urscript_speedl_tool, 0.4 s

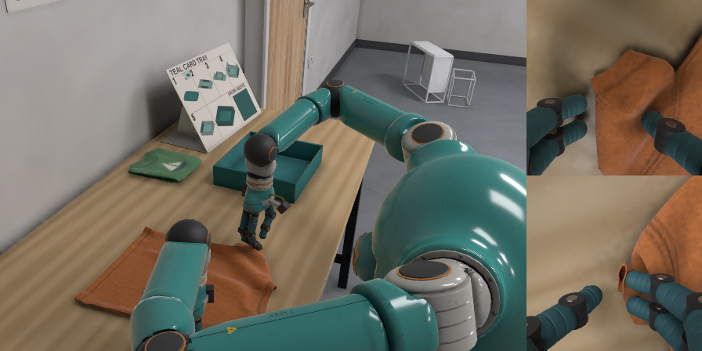R 11 706 967, 1 100 1, -60 1 -80, 19, tips 0 -19 145, 12 18 147, -12 17 147. L -111 727 660, -1 100 0, -9 0 100, 44, tips 0 31 146, 12 -30 147, -12 -30 147. Base. Camera 1548, 2 48 87, 100 -3 0

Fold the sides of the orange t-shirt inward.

speedl(in_tool([0.000, 0.000, 0.020, 0.00, 0.00, 0.00]), a=5) # right
rq_move(216) # right
set_thumb([0.000, 0.000, 0.000]) # right
set_index([0.000, 0.000, 0.000]) # right
set_middle([0.000, 0.000, 0.000]) # right
speedl(in_tool([0.000, 0.001, 0.006, 0.00, 0.00, 0.00]), a=5) # left
rq_move(166) # left
set_thumb([0.000, 0.000, 0.000]) # left
set_index([0.000, 0.000, 0.000]) # left
set_middle([0.000, 0.000, 0.000]) # left
set_base([0.000, 0.000, 0.000])
